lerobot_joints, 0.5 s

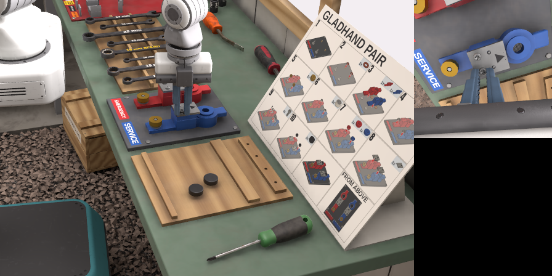R joints 44 28 112 0 40 51, 409 -341 65, 1 -1 -100, 100 -9 1, 9. Torso joints 500. Base. Camera 193 -1447 775, 20 80 -57, 98 -20 5
{"j1.pos": 44.4, "j2.pos": 27.6, "j3.pos": 112.3, "j4.pos": 0.1, "j5.pos": 39.6, "j6.pos": 50.9, "grip.pos": 9, "t1.pos": 500.2, "forward.pos": 0.0, "left.pos": 0.0, "turn_left.pos": 0.0}

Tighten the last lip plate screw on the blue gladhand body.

{"j1.pos": 44.7, "j2.pos": 27.0, "j3.pos": 113.5, "j4.pos": 0.0, "j5.pos": 39.0, "j6.pos": 101.6, "grip.pos": 0, "t1.pos": 500.2, "forward.pos": 0.2, "left.pos": 0.0, "turn_left.pos": 0.0}
